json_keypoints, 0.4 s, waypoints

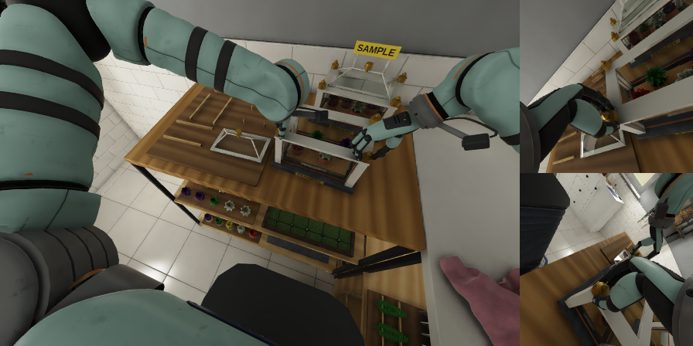R 488 -101 149, 1 -1 -100, -17 99 -1, 19, tips 12 23 104, 18 55 105, 4 54 105. L 509 115 149, -1 0 -100, -95 -32 1, 19, tips 13 -24 104, 20 -55 105, 5 -57 104. Base. Head 20 47. Camera 157 26 494, 50 24 -83, 34 -94 -6
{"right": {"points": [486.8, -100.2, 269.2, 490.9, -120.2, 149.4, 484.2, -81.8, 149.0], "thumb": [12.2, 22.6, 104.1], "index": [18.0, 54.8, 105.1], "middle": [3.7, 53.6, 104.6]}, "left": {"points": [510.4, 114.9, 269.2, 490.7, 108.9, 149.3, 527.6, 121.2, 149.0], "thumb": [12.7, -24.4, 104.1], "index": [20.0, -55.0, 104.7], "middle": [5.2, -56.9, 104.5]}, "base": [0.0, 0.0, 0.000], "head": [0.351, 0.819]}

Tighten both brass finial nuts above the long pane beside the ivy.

{"right": {"points": [486.9, -100.4, 269.8, 479.9, -109.4, 149.8, 494.3, -92.7, 149.7], "thumb": [14.3, 33.3, 102.0], "index": [17.0, 47.8, 103.1], "middle": [3.7, 50.6, 103.6]}, "left": {"points": [508.2, 117.5, 268.8, 498.5, 123.4, 148.8, 516.9, 111.6, 148.7], "thumb": [13.6, -33.8, 101.9], "index": [19.6, -49.7, 103.8], "middle": [5.1, -53.5, 103.4]}, "base": [0.1, 0.0, 0.000], "head": [0.348, 0.820]}
